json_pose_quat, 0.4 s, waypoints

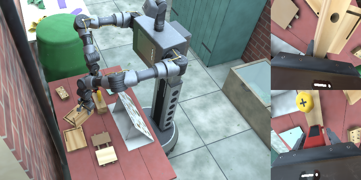R 466 -121 157, -1 0 -100, 99 -10 -1, 70. L 602 48 132, 0 -1 -100, 42 -91 1, 15. Base. Camera 885 1091 1576, -35 -56 -75, -87 50 4
{"right": {"position": [0.466, -0.121, 0.157], "rotation": [0.002, -0.742, -0.670, 0.003], "gripper": 0.070}, "left": {"position": [0.602, 0.048, 0.132], "rotation": [0.004, 0.977, 0.213, 0.000], "gripper": 0.015}, "base": [0.000, 0.000, 0.000]}

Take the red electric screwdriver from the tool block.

{"right": {"position": [0.466, -0.121, 0.155], "rotation": [0.002, -0.742, -0.670, 0.002], "gripper": 0.030}, "left": {"position": [0.601, 0.048, 0.133], "rotation": [0.005, 0.977, 0.213, 0.002], "gripper": 0.000}}
